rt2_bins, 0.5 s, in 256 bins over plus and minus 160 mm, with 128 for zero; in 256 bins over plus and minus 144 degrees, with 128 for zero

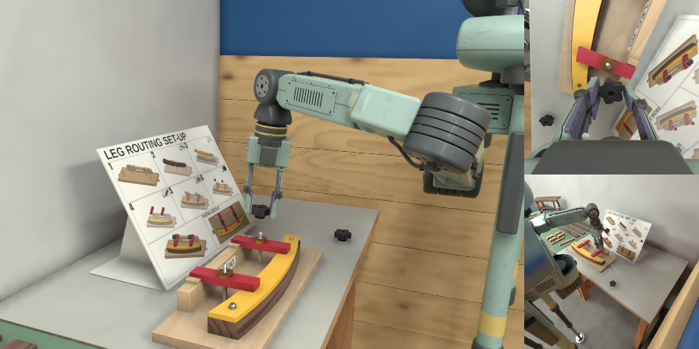R 549 237 135, 10 4 -99, 84 53 10, 39. Base. Camera 58 1019 424, 52 -82 -23, -84 -54 2

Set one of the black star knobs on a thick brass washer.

0 118 144 117 126 132 130 192 128 128 128
